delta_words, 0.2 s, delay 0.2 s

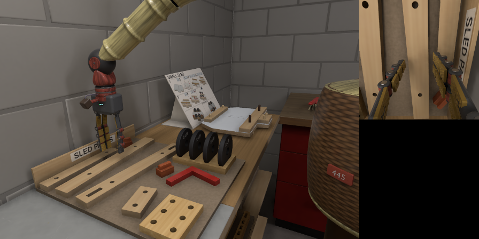R -239 311 731, 0 100 0, -88 0 47, 57. Base. Camera 390, -1 29 96, 100 3 0

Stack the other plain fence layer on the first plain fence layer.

R right 3 down 35 near 1 tipnear 1 B500500500
